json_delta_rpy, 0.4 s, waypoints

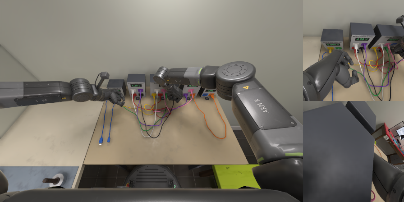R 523 -143 825, -8 6 -99, -5 -100 -6, 0, tips 17 38 107, 19 52 109, 6 45 63, -11 43 56, -22 42 51. L 442 147 913, -16 -66 -74, -92 -16 34, 8, tips 18 -30 107, 18 -64 108, 7 -43 74, -10 -40 66, -21 -39 59. Base. Head 0 50. Camera 85 2 1384, 61 0 -79, 0 -100 0

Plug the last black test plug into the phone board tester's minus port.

{"right": {"position": {"x": 12.9, "y": -0.3, "z": 2.0}, "rotation": {"roll": -0.1, "pitch": -3.9, "yaw": -0.4}, "thumb": {"thumb_x": 2.6, "thumb_y": 14.7, "thumb_z": -9.1}, "index": {"index_x": 2.9, "index_y": -14.2, "index_z": -10.4}, "ring": {"ring_x": -0.2, "ring_y": 0.2, "ring_z": -0.1}, "little": {"little_x": 0.4, "little_y": 0.0, "little_z": -0.1}}, "left": {"position": {"x": -0.7, "y": 0.0, "z": 0.3}, "thumb": {"thumb_x": -0.4, "thumb_y": 0.8, "thumb_z": -0.1}, "index": {"index_x": -0.6, "index_y": -0.6, "index_z": -0.1}, "middle": {"middle_x": 0.0, "middle_y": -0.1, "middle_z": -0.5}, "ring": {"ring_x": 0.0, "ring_y": 0.0, "ring_z": -0.3}, "little": {"little_x": 0.3, "little_y": 0.0, "little_z": 0.1}}}
